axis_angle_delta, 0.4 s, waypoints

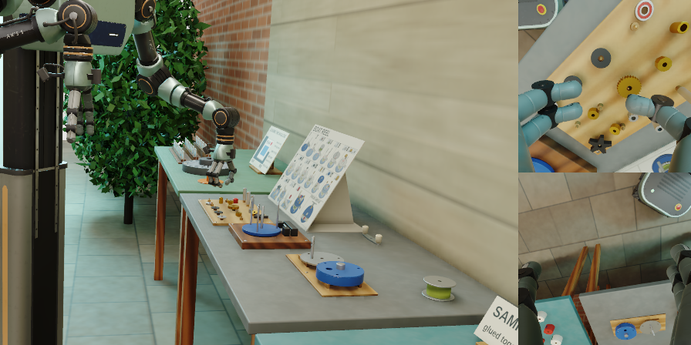R 383 -370 349, 3 0 -100, -50 87 -1, 126, tips 0 -75 146, 12 74 147, -12 74 147. L 310 435 97, 0 0 -100, 11 99 0, 39, tips 0 28 129, 12 -28 131, -12 -28 131. Base. Camera 1266 -1385 519, -41 90 -18, 90 42 7

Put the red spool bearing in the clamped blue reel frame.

right position: 0.0 -0.1 0.0; thumb: 0.0 0.0 0.0; index: 0.0 0.0 0.0; middle: 0.0 0.0 0.0
left position: -5.2 4.0 -3.2; rotation: 0.00 0.00 -1.00 30.8; gripper: 3.1; thumb: 0.0 -0.1 0.0; index: 0.0 0.3 0.0; middle: 0.0 0.3 0.0
base: 0.0 0.0 0.0
